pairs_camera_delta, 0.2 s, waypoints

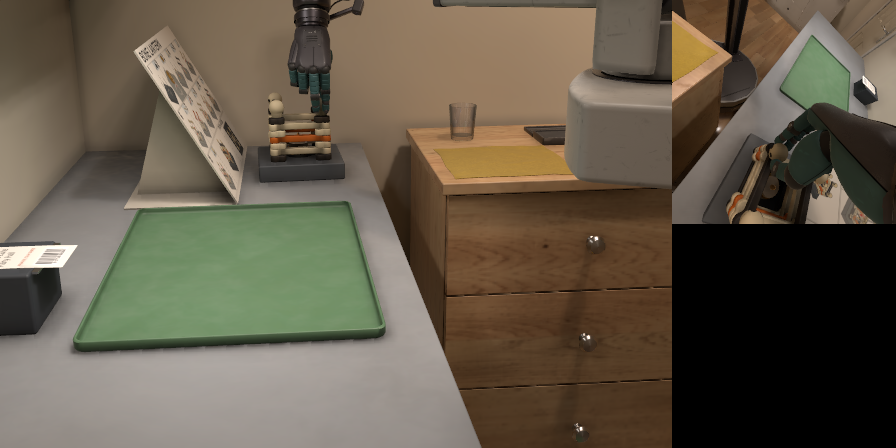R -28 -227 1608, 2 85 52, -2 52 -85, 20, tips 15 29 122, 24 64 123, 6 64 123, -8 30 73, -16 31 63. Base. Camera 431, -2 -95 -31

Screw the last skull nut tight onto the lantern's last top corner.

position x=+0 y=-1 z=+0 rotation rx=+0.7 ry=+53.6 rz=+18.5 grip=-15 thumb thumb_x=+2 thumb_y=+15 thumb_z=-5 index index_x=-2 index_y=-8 index_z=-2 middle middle_x=+0 middle_y=-7 middle_z=-2 ring ring_x=+0 ring_y=-2 ring_z=-6 little little_x=+0 little_y=-1 little_z=-4 | base forward=+0 left=+0 turn_left=+0.0
